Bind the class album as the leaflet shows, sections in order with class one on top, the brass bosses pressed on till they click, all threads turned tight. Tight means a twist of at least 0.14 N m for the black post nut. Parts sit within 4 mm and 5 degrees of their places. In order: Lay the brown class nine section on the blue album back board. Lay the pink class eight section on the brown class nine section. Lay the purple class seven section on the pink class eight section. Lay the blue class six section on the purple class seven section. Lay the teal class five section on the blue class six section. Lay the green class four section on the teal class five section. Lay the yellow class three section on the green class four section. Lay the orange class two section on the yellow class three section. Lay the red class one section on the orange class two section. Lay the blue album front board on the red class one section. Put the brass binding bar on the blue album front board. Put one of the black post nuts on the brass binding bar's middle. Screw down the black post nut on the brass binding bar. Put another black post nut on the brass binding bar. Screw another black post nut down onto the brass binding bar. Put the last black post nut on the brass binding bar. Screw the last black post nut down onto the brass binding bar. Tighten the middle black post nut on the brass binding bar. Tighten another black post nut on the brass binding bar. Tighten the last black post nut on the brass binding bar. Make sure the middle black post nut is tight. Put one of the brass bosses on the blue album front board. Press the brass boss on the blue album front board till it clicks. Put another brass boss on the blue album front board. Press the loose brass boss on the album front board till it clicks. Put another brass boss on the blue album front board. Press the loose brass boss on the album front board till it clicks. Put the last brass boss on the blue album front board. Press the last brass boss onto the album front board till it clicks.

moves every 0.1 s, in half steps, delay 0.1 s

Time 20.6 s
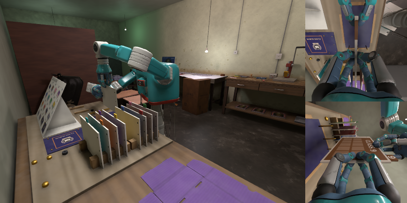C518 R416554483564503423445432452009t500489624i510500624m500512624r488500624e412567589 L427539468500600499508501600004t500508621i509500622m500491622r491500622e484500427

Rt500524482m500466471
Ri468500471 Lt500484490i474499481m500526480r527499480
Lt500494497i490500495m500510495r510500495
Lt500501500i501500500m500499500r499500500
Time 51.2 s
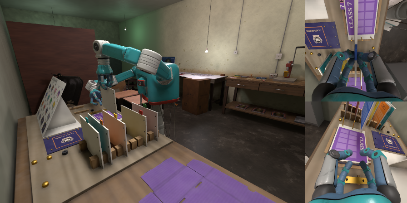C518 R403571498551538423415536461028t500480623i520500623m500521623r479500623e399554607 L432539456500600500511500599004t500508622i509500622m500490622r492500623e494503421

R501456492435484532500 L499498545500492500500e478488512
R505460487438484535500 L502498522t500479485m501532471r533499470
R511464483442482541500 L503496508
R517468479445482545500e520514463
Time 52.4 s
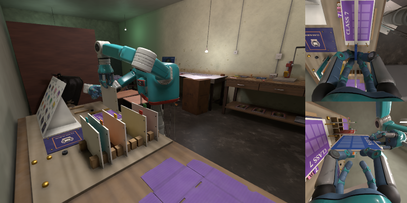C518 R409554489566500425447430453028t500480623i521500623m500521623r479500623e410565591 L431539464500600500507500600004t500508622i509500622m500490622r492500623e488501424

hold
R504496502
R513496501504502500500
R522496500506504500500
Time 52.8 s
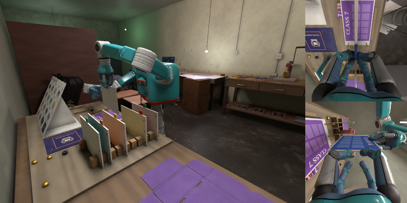C518 R409554489566500425446430453028t500480623i521500623m500521623r479500623e410565591 L431539464500600500507500600004t500508622i509500622m500490622r492500623e488501424

R522496494504504500500
R521496487
R518496482 Lt500480485i468499472m501533470r533499469
R519498480t500505500i495500500m500497501r503500501
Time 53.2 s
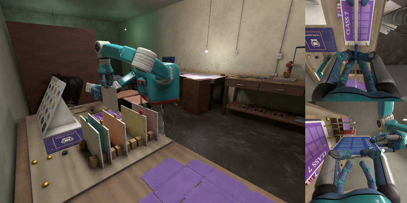C518 R413554487564502423445431452028t500480623i521500623m500521623r479500623e410566592 L431539464500600500507500600004t500508622i509500622m500490622r492500623e488501424

R518498483m500496501r504500501
R514496486t500506500i494500500m500495500r504500500
R509496493t500506500i494500500m500494500r506500500
R505498498t500505500i494500500m500494500r506500500
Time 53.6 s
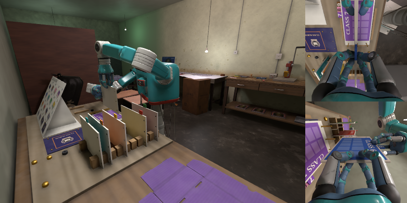C518 R416554483564502423445431452018t500485623i515500624m500517623r482500623e412566589 L431539464500600500507500600004t500508622i509500622m500490622r492500623e488501424

Rt500506500i494500500m500494500r506500500
Rt500506500i494500500m500494500r506500500
Rt500501499i494500499m500497499r506500499
Rt500506497i492500496m500491496r508500496
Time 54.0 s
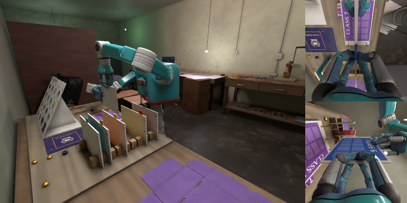C518 R416554483564502423445431452009t500491624i510500624m500513624r487500624e412566589 L431539464500600500507500600004t500508622i509500622m500490622r492500623e488501424

Rt500516490i479500485m500477485r522500485 Li468499472m501533470r533499469
Rt500524483i468500473m500467474r532500474 Li468499472m501533470r533499469
Rt500525481i467500470m500465470r534500471 Li468499472m501533470r533499469
Rm500466471r533500472 Li468499472m501533470r533499469
Lt500485490i474499481m501527479r527499479
Lt500495497i490500495m500510494r510500494
Lt500501500i501500500m500499500r499500500
Lt500502500i502500500m500498500r498500500
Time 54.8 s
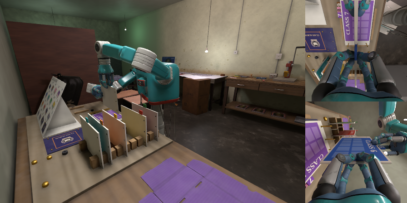C518 R416554483564502423445431452004t500493623i507500623m500510623r490500623e412566589 L431539464500600500507500600005t500508622i510500623m500490622r492500623e488501424

Lt500503500i503500500m500497500r497500500
Lt500503499i503500499m500497499r497500499
Lt500507500i507500500m500493500r491500499
Lt500507500r491500499
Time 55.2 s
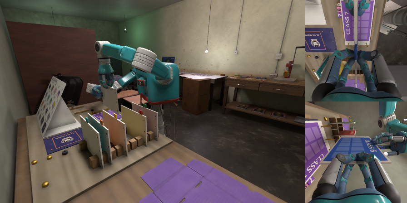C518 R416554483564502423445432452004t500493622i507500623m500510623r490500623e412566589 L431539464500600500507500600013t500513622i514500622m500486622r487500623e488501424

Lt500505501i504500501m500496501r494500501
Lr498500501
R502496501498500499500
hold
hold
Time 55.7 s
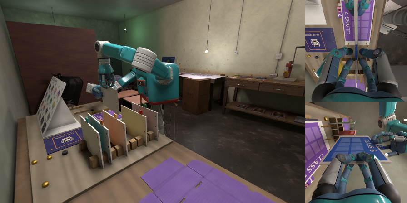C518 R416554483564502423445431452004t500493622i507500623m500510623r490500622e412566589 L431539464500600500507500600024t500519623i519500623m500481623r481500623e488501424

hold
L504494500
L515482484
L529470466
L535468441
R502496501501500498500 L531472418
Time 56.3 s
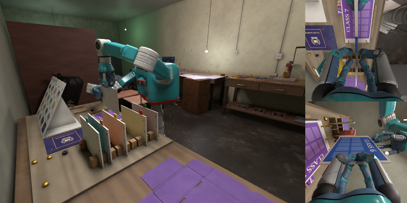C518 R416554483564502423445431452004t500493622i507500623m500510623r490500622e412566589 L433536461500600500507500600024t500519623i519500623m500481623r481500623e492500423

R498500504510500487500 L518490404
R495504507519500473500 L503506398
R489508511531500461500e491496511 L495514396
R487512512540502449500 L494516394
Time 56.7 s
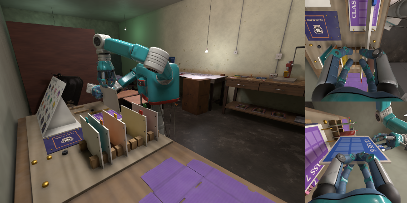C518 R416555484565501424439441448004t500493622i507500623m500510623r490500622e412566590 L437534441500600500507500600024t500519623i519500623m500481623r481500623e503502419

R487512512542502444500 L495516396
R490512513542500444500 L497514397
R490514515544500445500 L495514394499500502500e503504499
R490520515546502445500 L495516394
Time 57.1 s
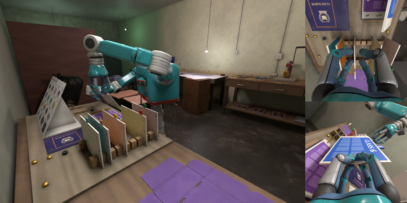C518 R413558486564499423424486436004t500493622i507500623m500510623r490500623e410566592 L436537418501600500507500600024t500519623i519500623m500481623r481500623e505505418

R491532516547502448500 L495514396
R493542517548502451500e492502519 L494516398
R494544515547502452500e492500519 L494518403497500501500
R494542515543502459500 L496522414
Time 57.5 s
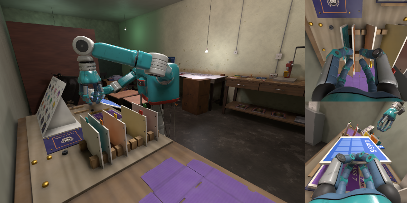C518 R411565489563502423428538442004t500493622i507500623m500510623r490500623e409567596 L435542395501600501507499600024t500519623i519500623m500481623r481500623e501506418

R497532512533502468500 L498530445
R499520508522502477500 L499532476
R500508504512500487500 L500520494
R501500503
